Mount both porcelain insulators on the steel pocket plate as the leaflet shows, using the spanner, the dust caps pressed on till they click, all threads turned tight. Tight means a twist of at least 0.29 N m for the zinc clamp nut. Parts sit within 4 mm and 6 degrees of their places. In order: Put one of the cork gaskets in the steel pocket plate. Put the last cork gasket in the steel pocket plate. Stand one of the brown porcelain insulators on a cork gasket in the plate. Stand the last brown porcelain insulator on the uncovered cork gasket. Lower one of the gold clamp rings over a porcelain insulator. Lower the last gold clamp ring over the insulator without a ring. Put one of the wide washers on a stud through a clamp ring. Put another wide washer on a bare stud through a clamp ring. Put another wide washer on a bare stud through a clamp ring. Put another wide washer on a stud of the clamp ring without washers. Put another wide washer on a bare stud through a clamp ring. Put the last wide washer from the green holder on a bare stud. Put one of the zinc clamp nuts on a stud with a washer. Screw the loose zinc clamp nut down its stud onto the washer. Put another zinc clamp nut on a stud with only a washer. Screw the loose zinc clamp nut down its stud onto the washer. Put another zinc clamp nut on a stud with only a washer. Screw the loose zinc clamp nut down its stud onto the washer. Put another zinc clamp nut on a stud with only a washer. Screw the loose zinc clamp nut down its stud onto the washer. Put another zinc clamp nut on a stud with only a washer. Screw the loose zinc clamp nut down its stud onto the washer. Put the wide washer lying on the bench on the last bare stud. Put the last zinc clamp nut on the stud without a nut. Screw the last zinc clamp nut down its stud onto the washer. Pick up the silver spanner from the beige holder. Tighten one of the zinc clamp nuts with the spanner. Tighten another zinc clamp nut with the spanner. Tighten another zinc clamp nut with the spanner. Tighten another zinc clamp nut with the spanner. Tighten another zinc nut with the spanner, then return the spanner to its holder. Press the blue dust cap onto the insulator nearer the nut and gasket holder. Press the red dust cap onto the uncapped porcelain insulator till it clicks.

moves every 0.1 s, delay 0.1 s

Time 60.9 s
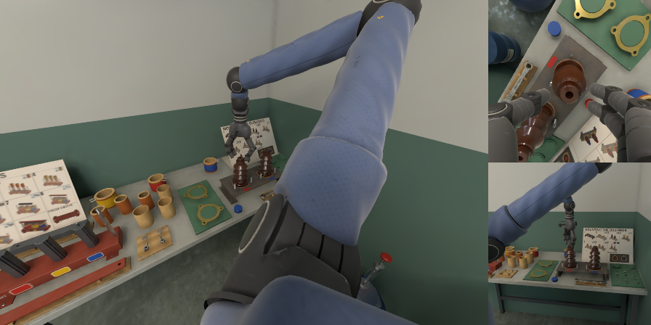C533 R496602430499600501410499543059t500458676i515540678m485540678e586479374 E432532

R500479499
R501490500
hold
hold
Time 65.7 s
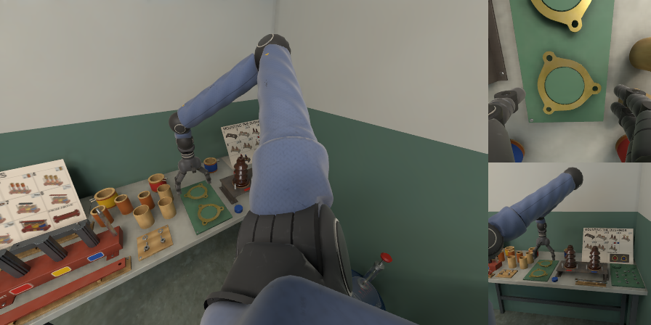C533 R434648419500600500411500454138t500419676i515579678m485580678e524499407 E432532

R503518499
R502518499
R501513499
R501507498
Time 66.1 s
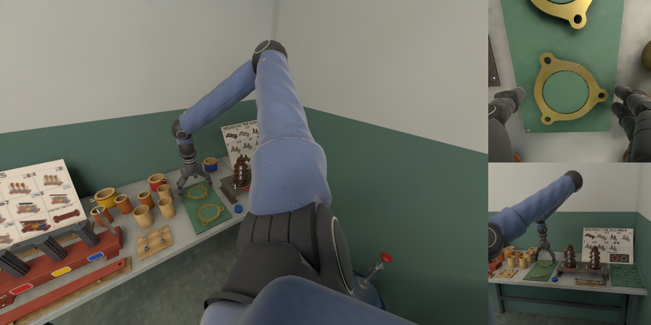C533 R434655419500600500411501455138t500419676i515579678m485580678e521503409 E432532

R501503498
hold
hold
R500498499
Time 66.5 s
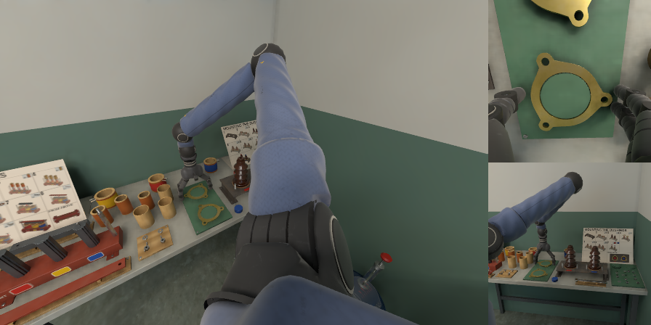C533 R434657419500600501411500455138t500419676i515579678m485580678e521504409 E432532

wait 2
R501499499
R501500499
R500501499
hold
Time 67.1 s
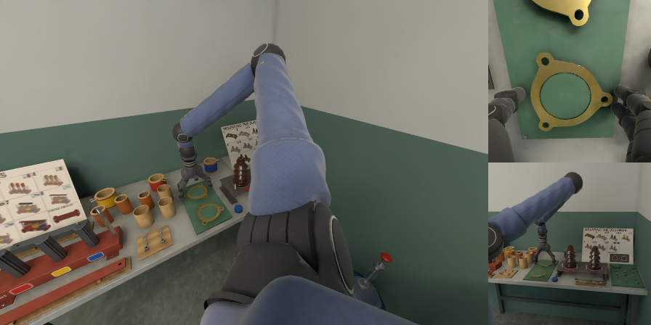C533 R434657419500600501411500455138t500419676i515579678m485580678e521504409 E432532

R501498499
hold
hold
hold
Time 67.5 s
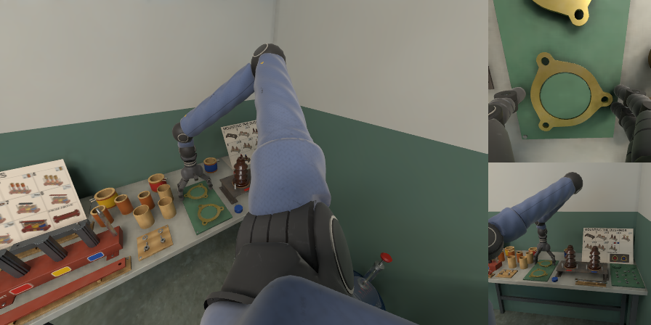C533 R434657419500600500411500455139t500418676i515580678m485580678e521504409 E432532

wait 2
R500499498t500506500i500495500m500495500
R500500498t500513500i500488500m500488500
R501500499i500488500m500498500
Rt500510501i500500501m500500501
Rt500504501i500497501m500497501
